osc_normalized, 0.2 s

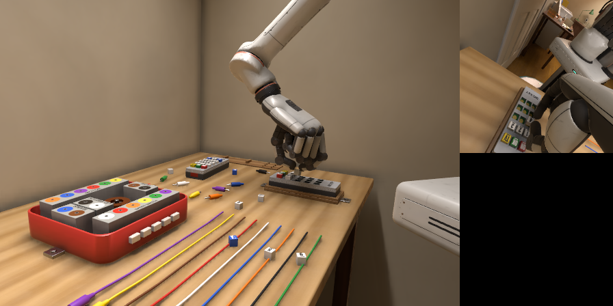R 469 205 61, 4 -2 -100, -77 -63 -2, 0, tips 24 51 155, 26 79 157, 9 64 89, -14 61 80, -31 59 73. Base. Camera -249 635 281, 92 -32 -21, -32 -95 3

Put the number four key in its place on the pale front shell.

[-0.014, -0.017, -0.013, -0.011, 0.012, -0.052, 0.99, 0.000, 0.000, 0.000, 0.000, 0.000, 0.000, 0.000, 0.000, 0.000, 0.000, 0.000, 0.000, 0.000, 0.000, 0.000, 0.000, 0.000, 0.000]
